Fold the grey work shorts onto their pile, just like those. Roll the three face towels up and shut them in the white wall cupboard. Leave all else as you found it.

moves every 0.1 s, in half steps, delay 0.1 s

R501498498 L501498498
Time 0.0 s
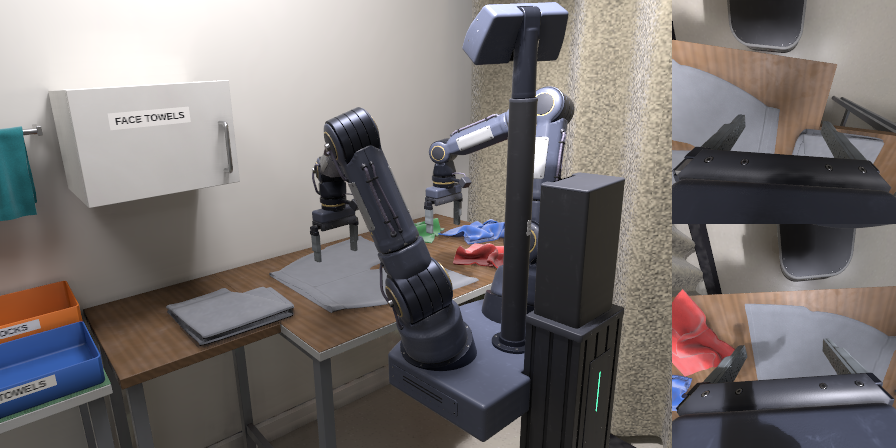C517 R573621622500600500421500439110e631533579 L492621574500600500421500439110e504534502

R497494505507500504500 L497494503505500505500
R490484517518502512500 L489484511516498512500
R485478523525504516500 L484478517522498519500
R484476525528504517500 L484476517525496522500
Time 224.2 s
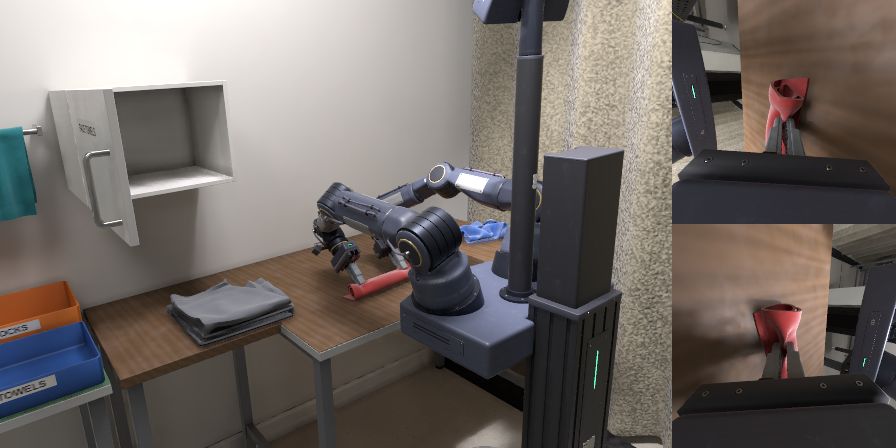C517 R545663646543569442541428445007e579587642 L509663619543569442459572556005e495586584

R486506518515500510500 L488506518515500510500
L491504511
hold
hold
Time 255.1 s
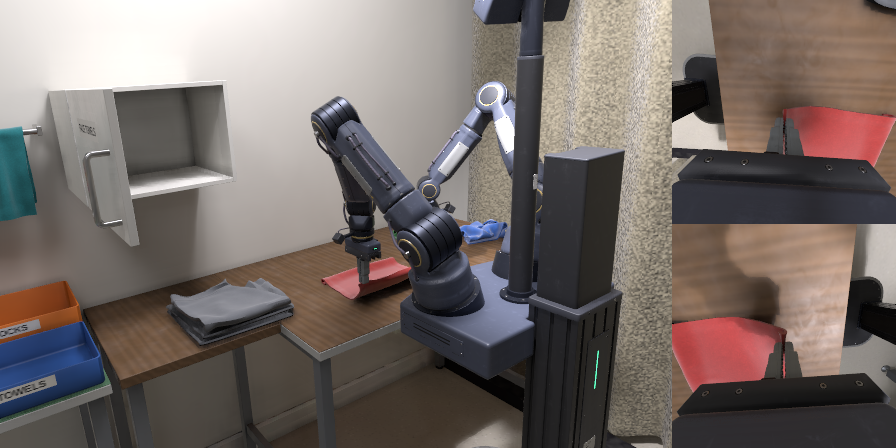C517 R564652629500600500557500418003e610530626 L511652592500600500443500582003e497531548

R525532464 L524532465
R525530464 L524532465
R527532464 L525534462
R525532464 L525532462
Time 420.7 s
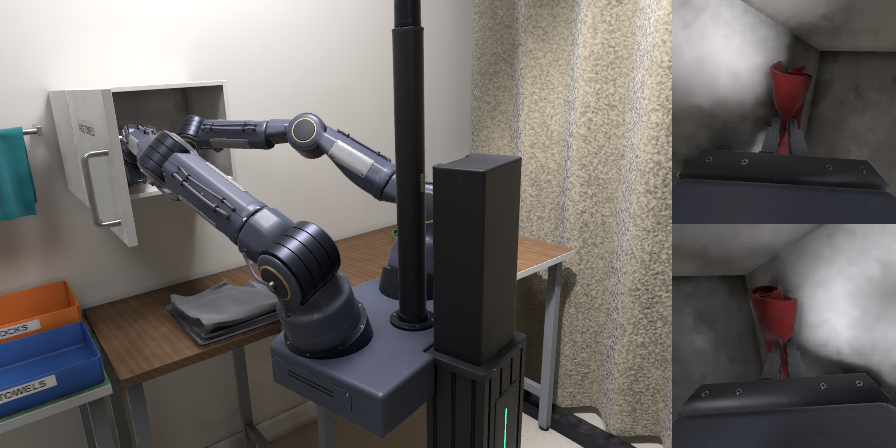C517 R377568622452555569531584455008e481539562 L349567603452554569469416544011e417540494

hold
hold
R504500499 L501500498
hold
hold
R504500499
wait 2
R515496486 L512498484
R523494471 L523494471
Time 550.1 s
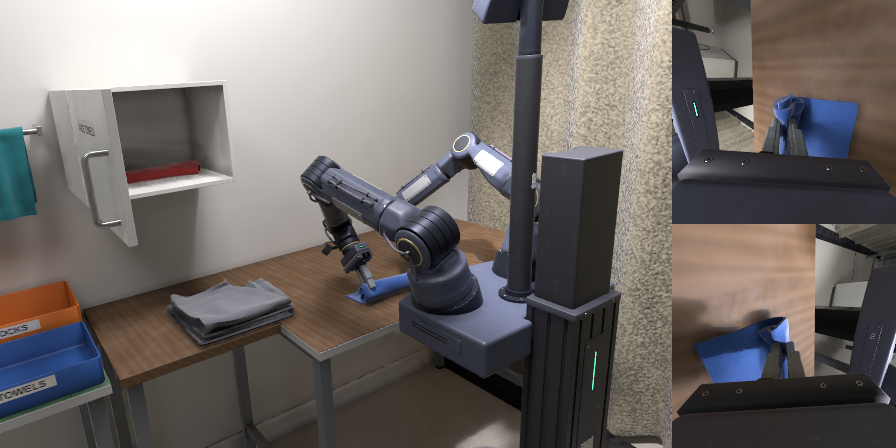C517 R561660634540569440539428443008e595573648 L515659603541569441461572557010e488573576

R488500518477498483500 L488500516475500484500
R488504518485498490500 L489504513485500490500
R490510515495500495500 L489510513
R490514515502500501500 L487514514502500501500
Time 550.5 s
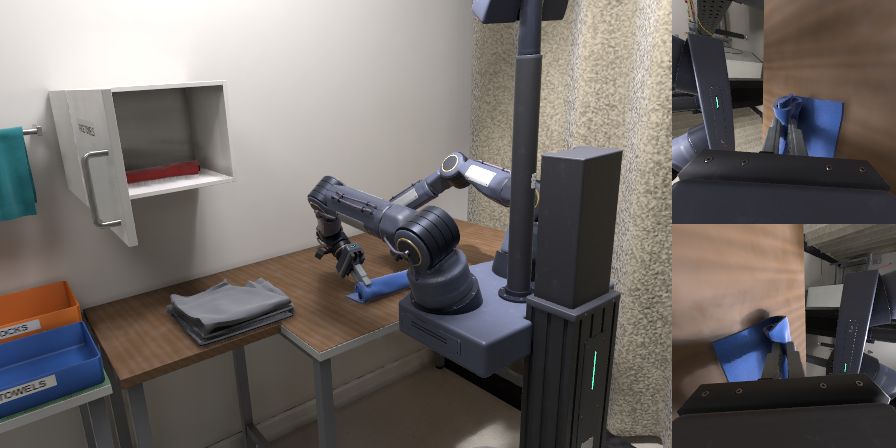C517 R558660638546556431532417454008e588585646 L513660607547556432469583546010e490585581

R488516518507498504500 L488516516506500507500
R486518518512498507500 L488518516511500509500
R488518516515500508500 L488518516513500509500
R494510510 L492510508510500506500
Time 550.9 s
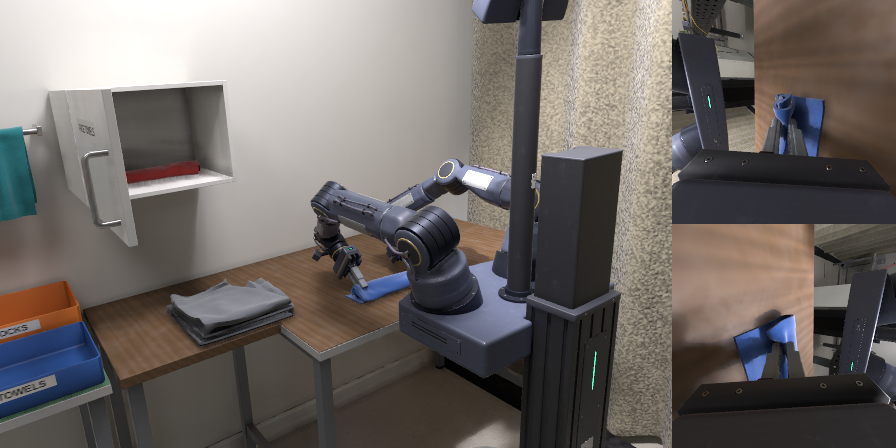C517 R555664642545561435535421450008e587586646 L510664610545562435465579551010e491586582

R499504502505500503500
hold
hold
R501498498500500500517
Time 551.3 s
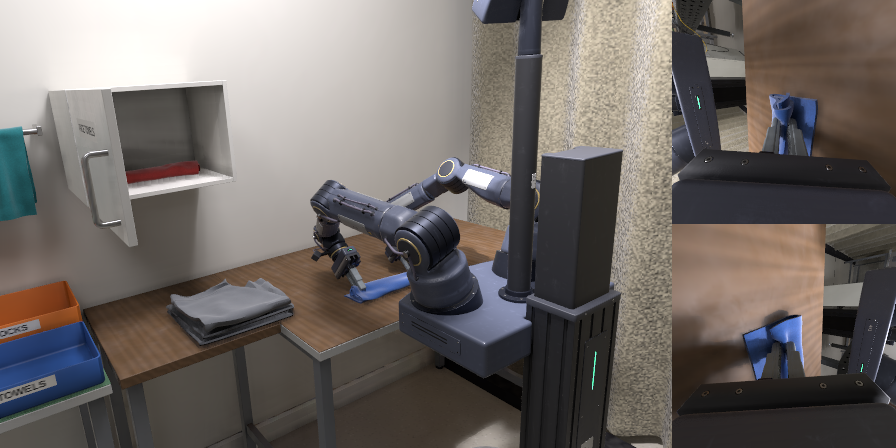C517 R555665643543564437536423447008e587586646 L509665611544564437464577553010e491585582

hold
hold
R502500499
hold
hold
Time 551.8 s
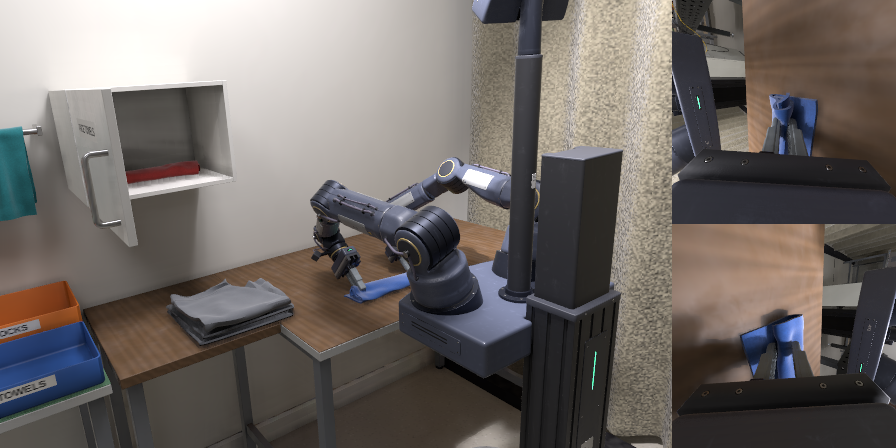C517 R555664643543564436536423447024e587586646 L509664611544564437464577553010e491585582

R501502498
R505498495
R506496492
R504496493
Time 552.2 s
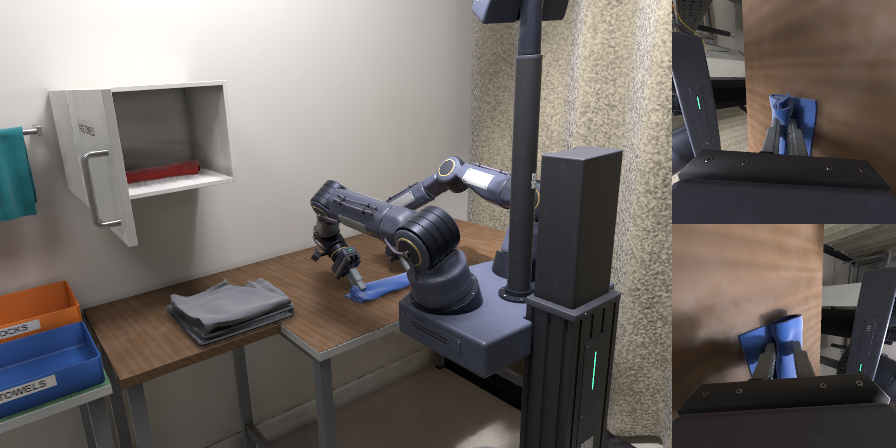C517 R555664642543564437536423447025e588585646 L509665611544564437464577553010e491586582

hold
R501498498
R500496500502500501500
R493492512508500506500
R483488523516500512500
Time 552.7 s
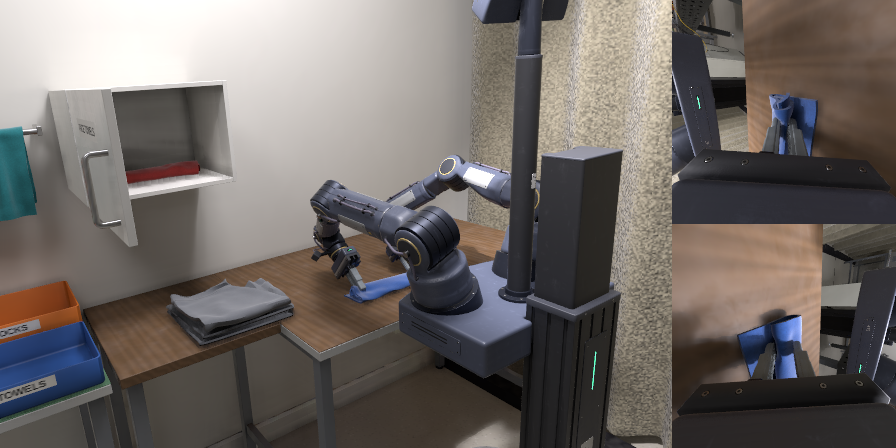C517 R555664642543565437537424446025e588583646 L509665611544564437464577553010e491585582

R484482519523500517500
R492478508528500517500
R501474502528500517500
R502472499528500519500
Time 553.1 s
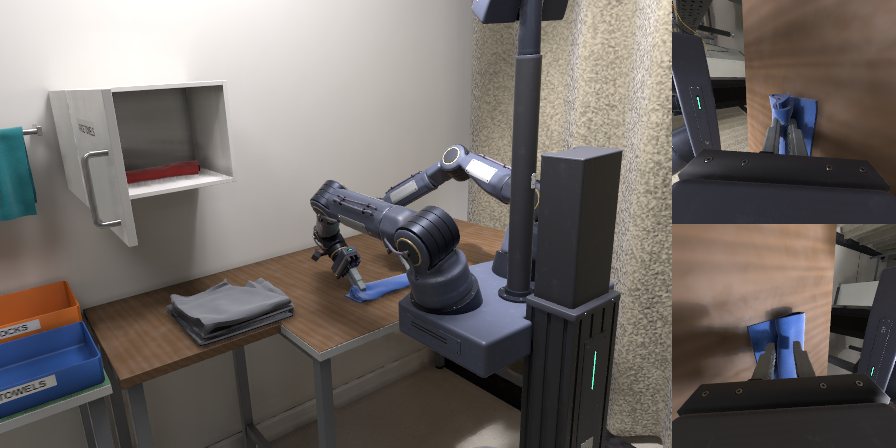C517 R553660646535579449545438435025e593570646 L509665611544564437464577553010e491585582

R503474497530500519500e545428492
R504478493530500521515e545432490
R506490490528500519500
R508496490528500519500
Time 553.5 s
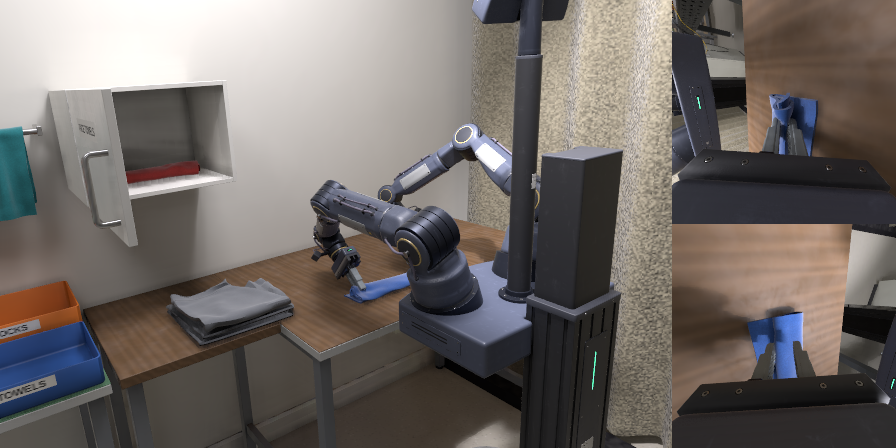C517 R553656645523592467552460425025e602555643 L509664611544564437464577553010e491585582

R511502487530500519500
R512500484530500521500
R513500480530500521500
R517500479528500519500
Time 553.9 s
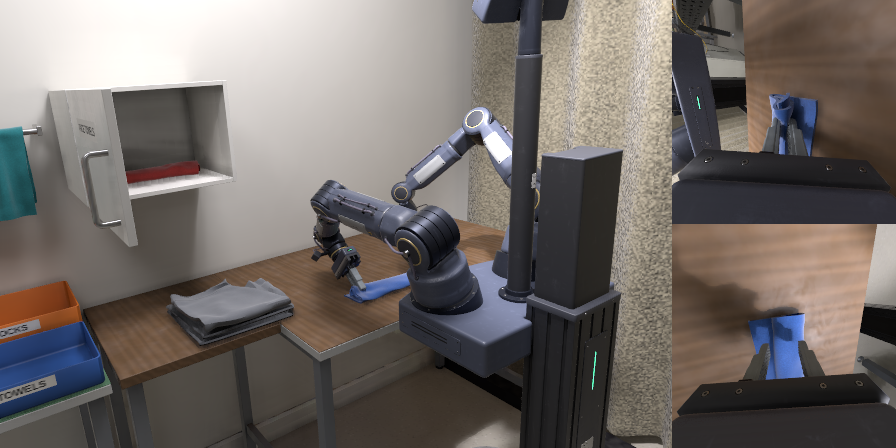C517 R555656642509599487556484419040e608544638 L509665611544564437464577553010e491585582

R517500477528500519500
R516500475526500518500
R511500480518500512500
R506498490
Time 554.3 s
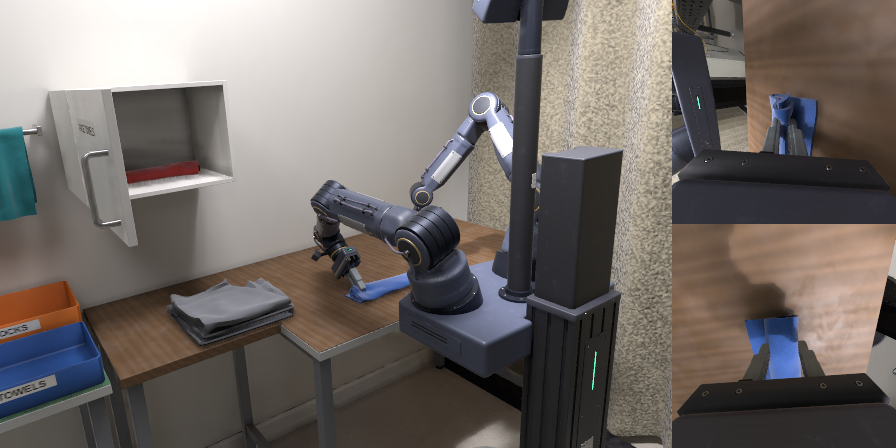C517 R559656638496600506557507418040e608535630 L509665611544564437464577553010e491585582

L500500500
hold
hold
R501510498505500503500
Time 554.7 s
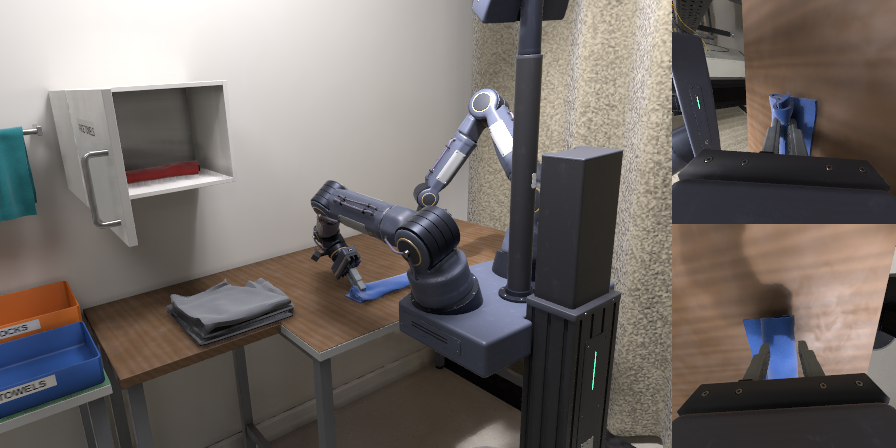C517 R559656637495600507556509418040e608534630 L509665611544564437464577553010e491586582

R501520498508500506500
R501526496508500506500
R501526498505500505500
R501526496
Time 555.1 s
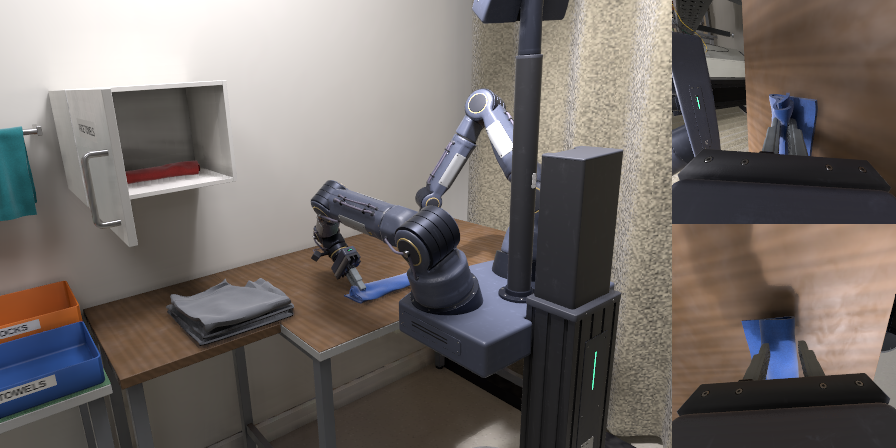C517 R559661637492599512556514418040e602535628 L509665611544564437464577553010e491586582

R499526498
R500526500
R501524502
R500516500
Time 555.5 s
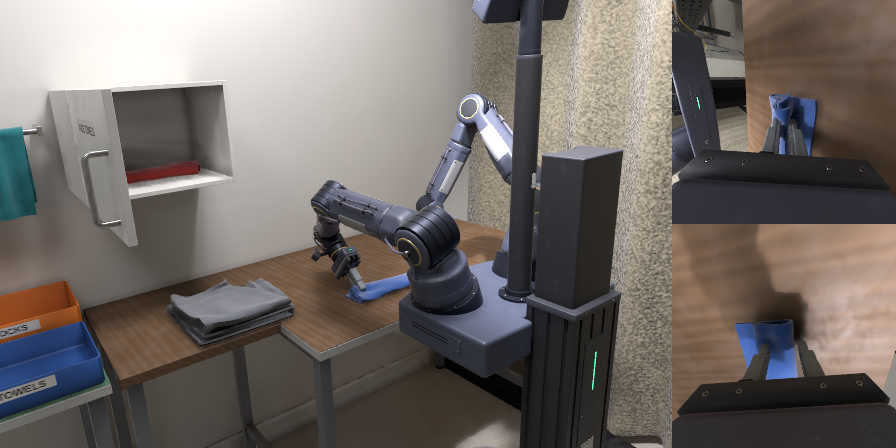C517 R559666637491599512556515418040e597538629 L509665611544564437464577553010e491586582

R502506499500500500497
R501504498501500502500
hold
R503504497502500499497
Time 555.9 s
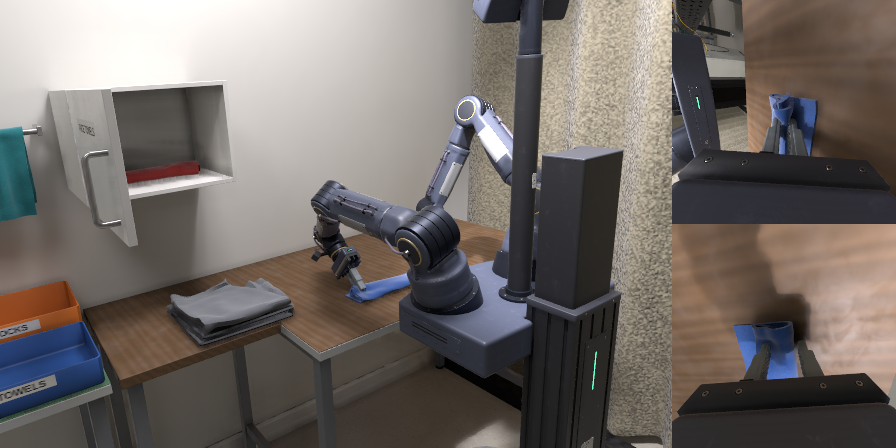C517 R558667638490599513556517419037e596537628 L509665611544564437464577553010e491586582

hold
R503504497500500500497
R503504497500500500500
R503502495500500500497
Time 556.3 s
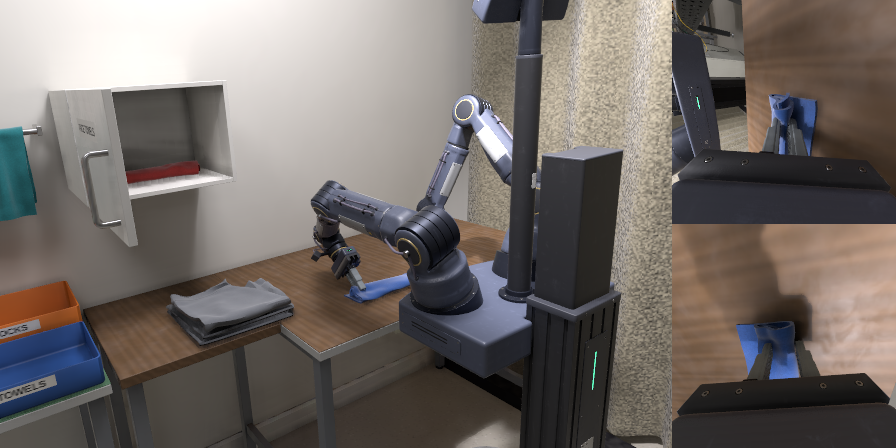C517 R558667638489598514556518419032e595537627 L509665611544564437464577553010e491586582

R503502495502500499500
R503502497500500500497
R503502497500500500500
R505504496500500500497
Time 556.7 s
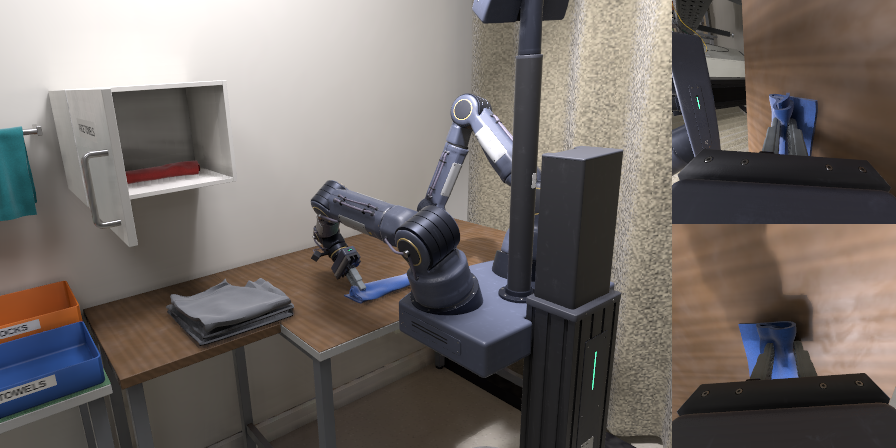C517 R558667638489598515556519419028e594536626 L509665611544564437464577553010e491586582

hold
R503504497499500498497
hold
R503504497498500499497
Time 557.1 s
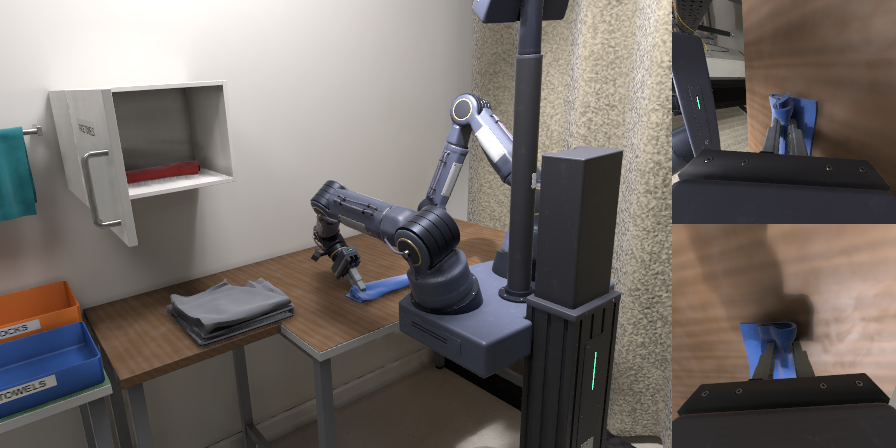C517 R558667638489598516556520419024e593536625 L509665611544564437464577553010e491586582

hold
R505504496500500500497
R505504496500500500500
R505504496499500498497
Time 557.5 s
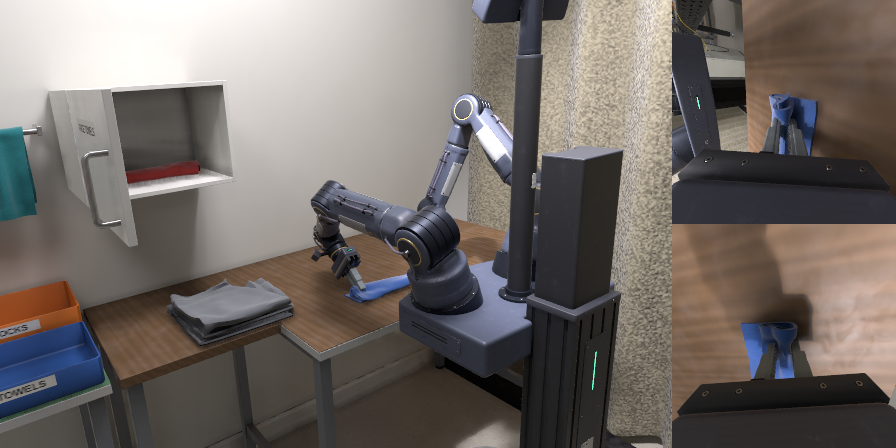C517 R558666638488598516556520419020e594536625 L509665611544564437464577553010e491586582

R503504497
R503504497499500498497
hold
R505504496498502499497 L501498498501500502517
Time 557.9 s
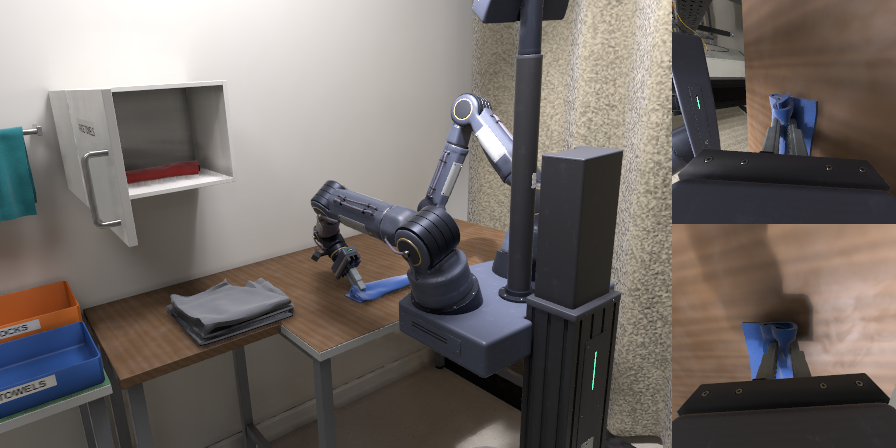C517 R558666638489598516556520419018e594536625 L509665611544564437464577553010e491586582

hold
R503506497500500500497
R503506497
R505504496499500498497
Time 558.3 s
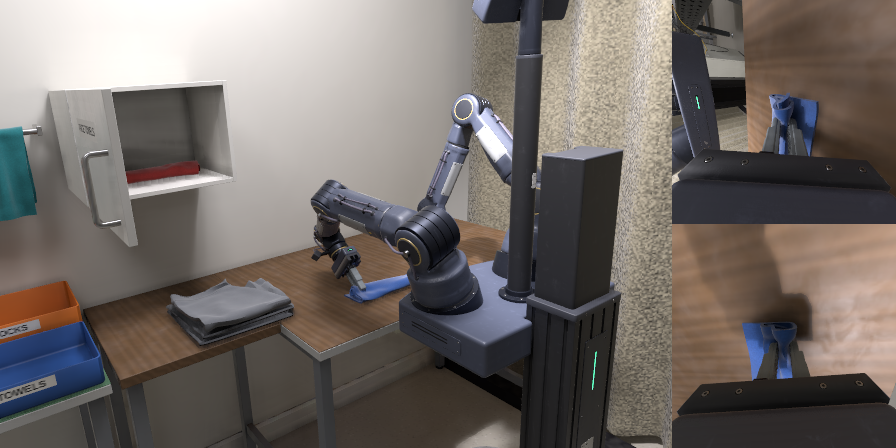C517 R558666638488598516556520419016e594536625 L509665611543564437463577553014e491585582

hold
R503506497499500498497
L503498497
L505494495
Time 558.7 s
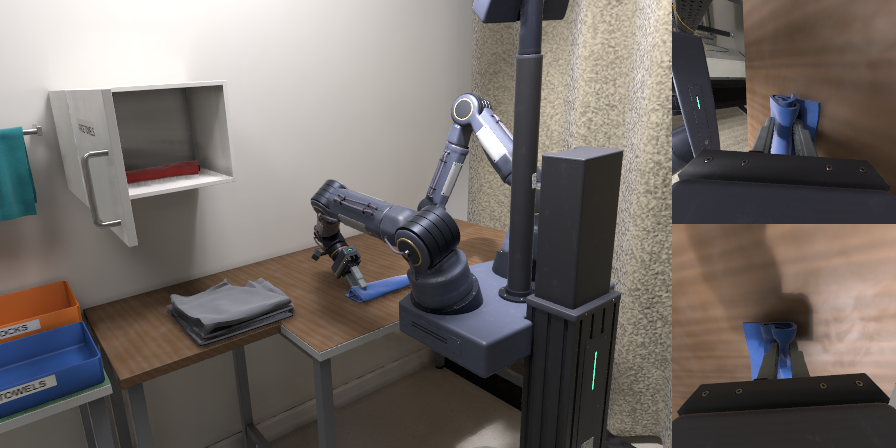C517 R558666637489598516556520419015e594536625 L509664611543564437463577553027e491585582

L505494495
hold
hold
L500496500
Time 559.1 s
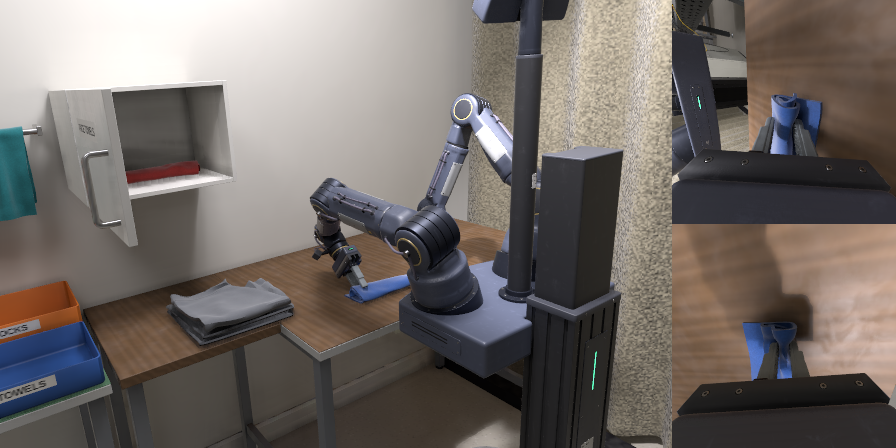C517 R558666638489598516556520419015e594536625 L510664611543564437463577553027e491584581

L491492511508500506500
L483488523518500512500
L485482521525500516500
L492478510526500518500
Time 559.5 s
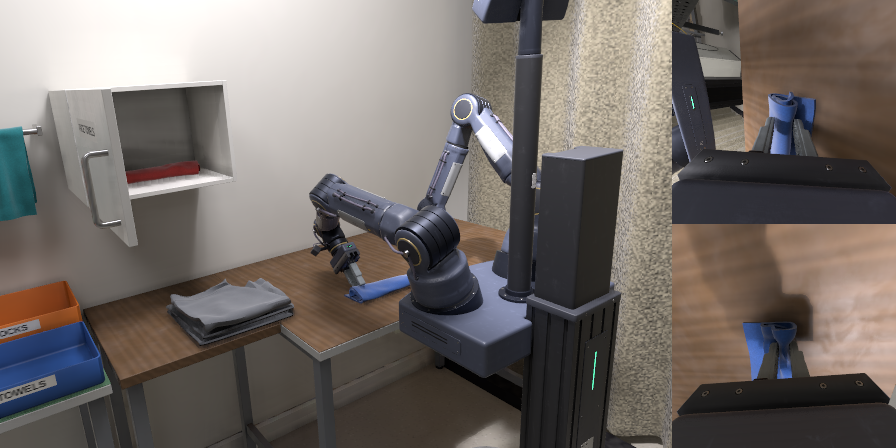C517 R558666638489598516556519419015e594536625 L507662614538573444458568560027e490578580

L499474502528500519500
L501474498528500519500e487426460
L505474495530500519500
L506480492530500519515
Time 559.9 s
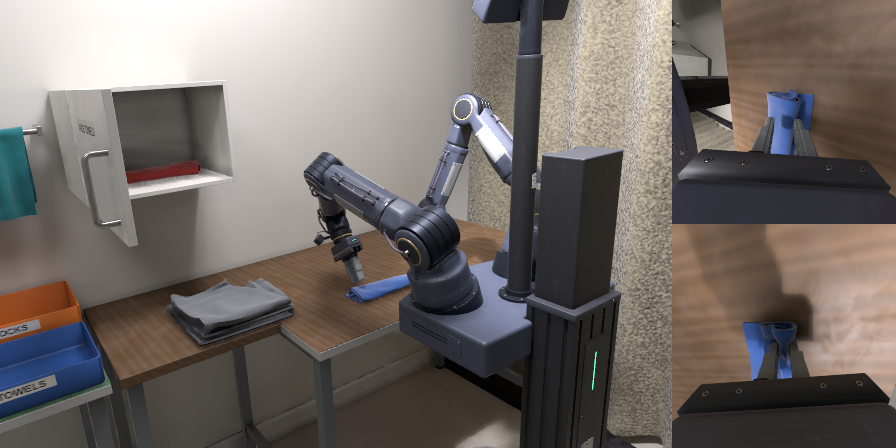C517 R558666637489598516556520419015e594536625 L507657614527587460450549572027e488562572

L506488492530500519500
L508496490528500519500
L509502487529500521500
L511502487529500521500
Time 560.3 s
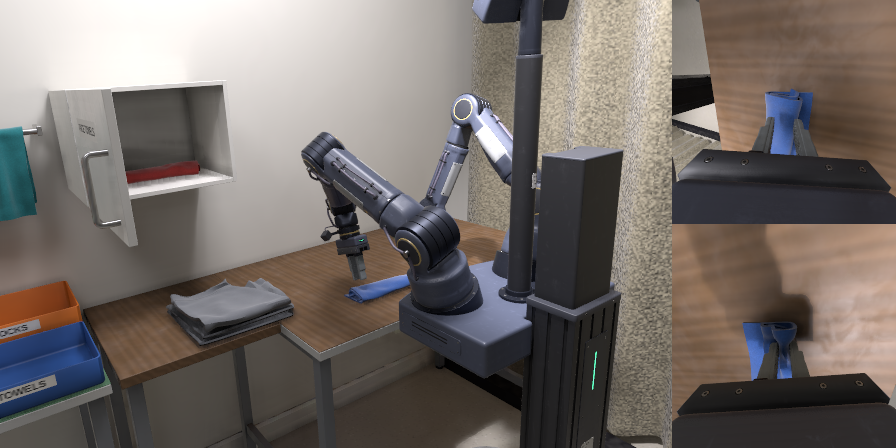C517 R558666638489598516556520419015e594536625 L508656612514597479445525580037e490549565

L514502482530500519500
L517500479530500519500
L517500477528500519500
L517500477526500518500
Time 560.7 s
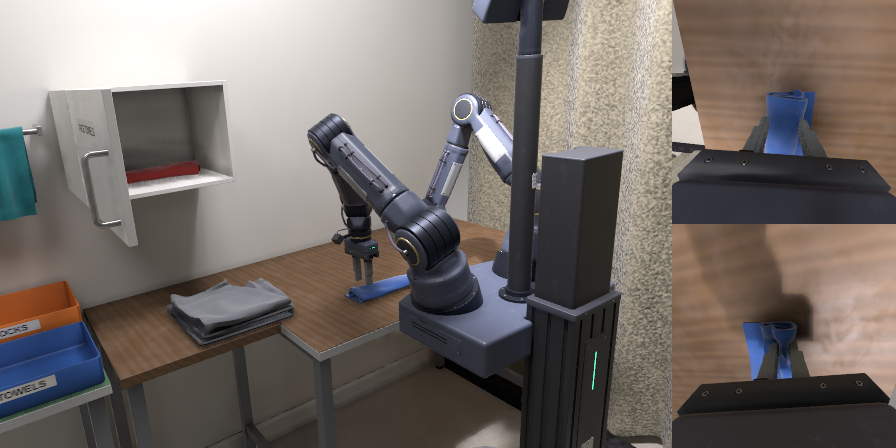C517 R558666637489598516556520419015e594536625 L511656608500600500443500582042e496538560

L514500484518500512500
hold
hold
hold
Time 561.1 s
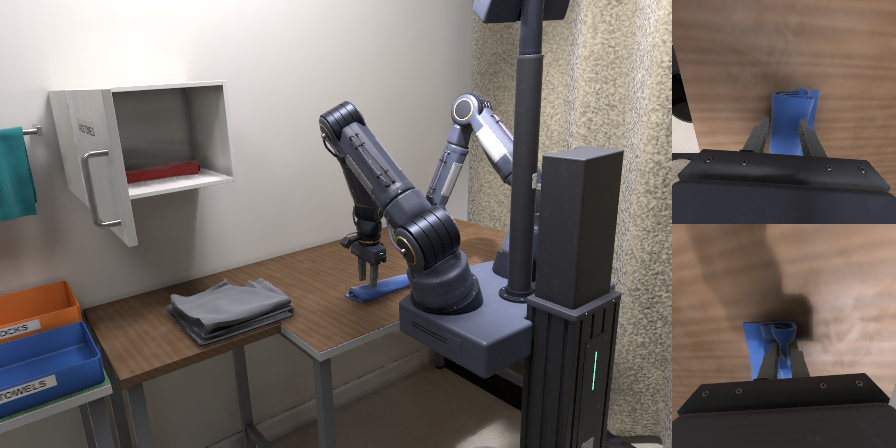C517 R558666638489598516556520419015e594536625 L513656606494600508443491582042e500534559

R503504497498502499523 L498498501498500499497
R503504497495502497500 L494498502497500497500
L493500504
L493500504498500499497
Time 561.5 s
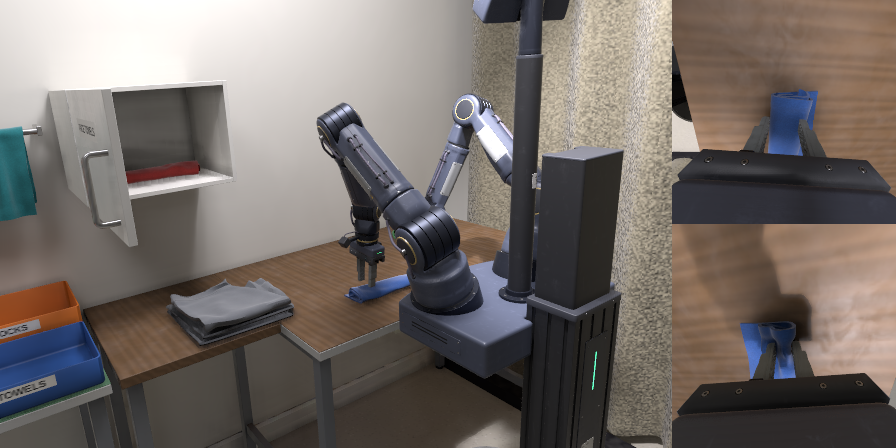C517 R559667637490598514555517419037e595537627 L512657607496600506443493582039e499535559

L493498506500500500497
R502498499 L491498506500500500500
R502482499497500497500 L485500512498502499497
R502466501495500495500 L480500518495500497500
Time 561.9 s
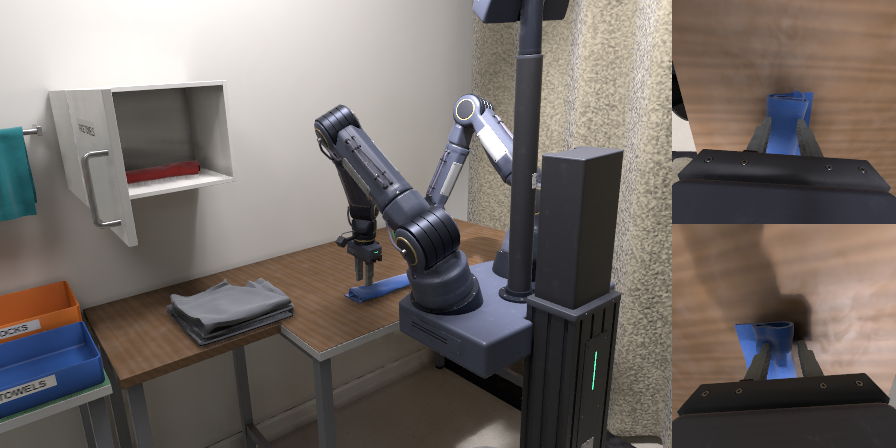C517 R559665637491599514556516418038e597536628 L510656609497600505444494582033e497537559

R501462502493500496500 L479498520493500496497
R501468502491500496497 L480498518493500496500
R499480504492500494500 L479500516495500495497
R498490509492500494500 L481500515497500497500
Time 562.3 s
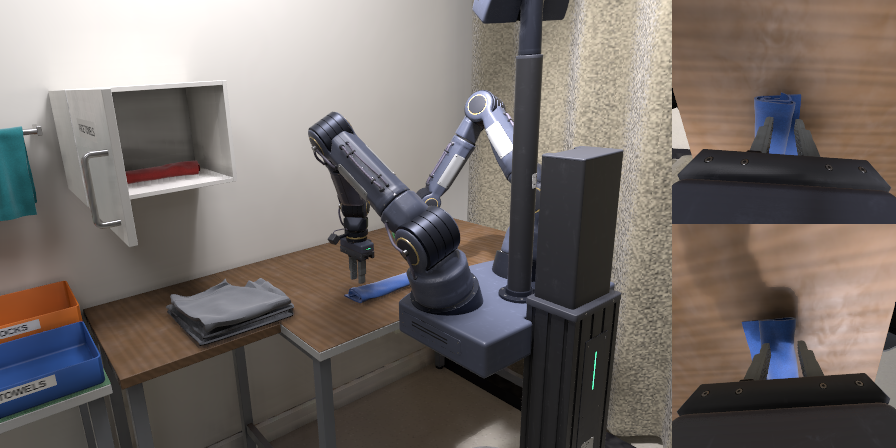C517 R559659638494599508556510418038e606536631 L505656613500600500443500582027e493541560

R495498512493500496500 L483500513498500499500
R495500518493500496500 L485500512498500499500
R492500523493500496500 L487502512498500499500
R488500526492500494500 L487504512498500499500
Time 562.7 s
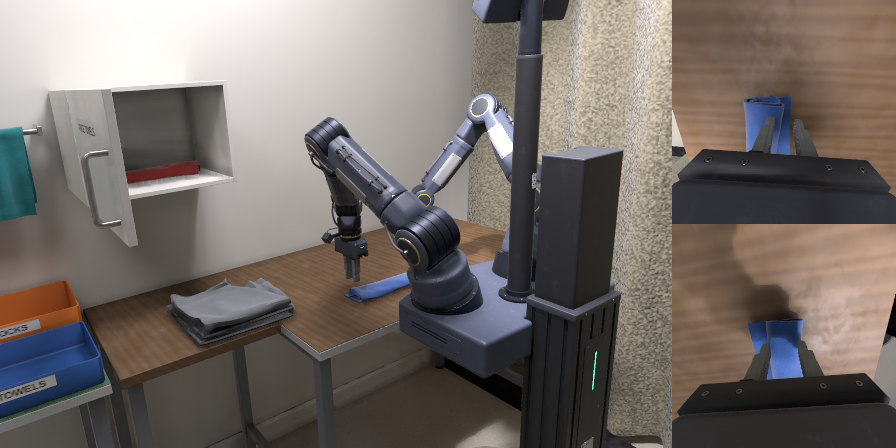C517 R557659642498600503556503417037e608539635 L501657616501600498443502582027e491544561

R486500531492500494497 L489504511498500499500
R485500535493500496497 L488504509
R484502540493500496500 L489506507498500499500
R481502538493500496497 L491504505498500499500
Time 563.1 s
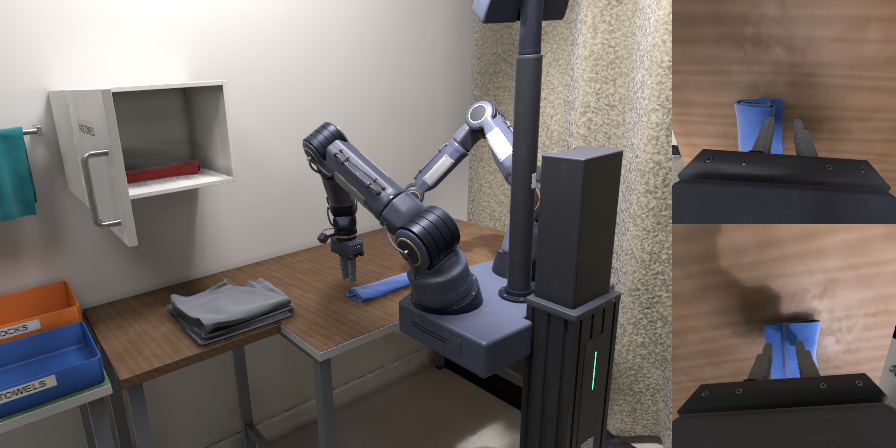C517 R554659649502600497556496417032e607545639 L499658618502600496444505582027e490547563

R488500524 L495502504
R496498507500500500496
hold
R501498498500500500500
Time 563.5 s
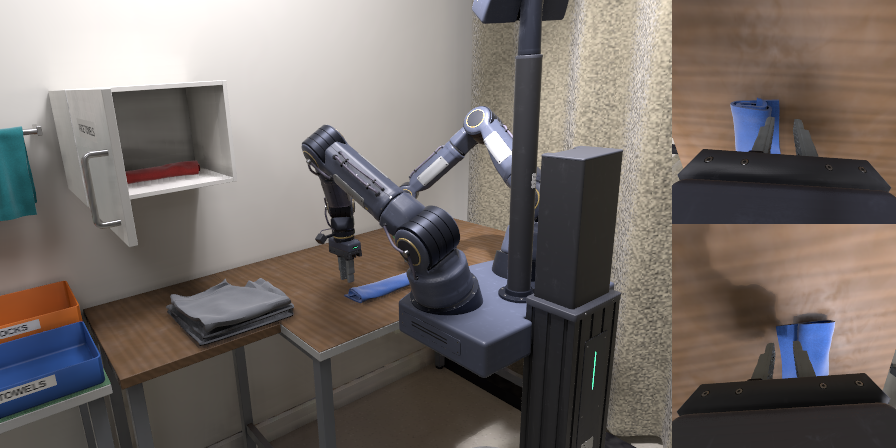C517 R552659653503600495556494417025e607548640 L498658619503600496443505582027e489547563

R500500500
hold
L499500498
R499504498 L499506498500498500500
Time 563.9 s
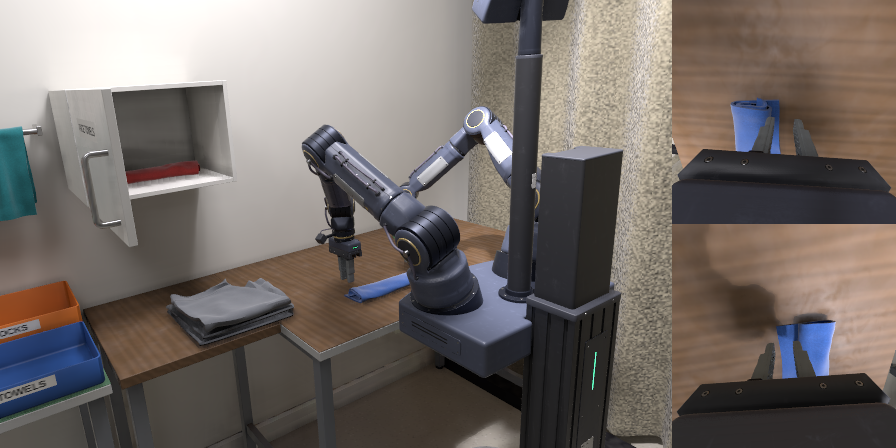C517 R552659653503600495556494418025e606548641 L498658619503600496443505582027e489547563

R498508499502498499500 L498512499500496500500
R498512501502496499500 L498516501500496500500
R498512501 L498516501500496500500
R498512501500496500500 L499516498500496500500
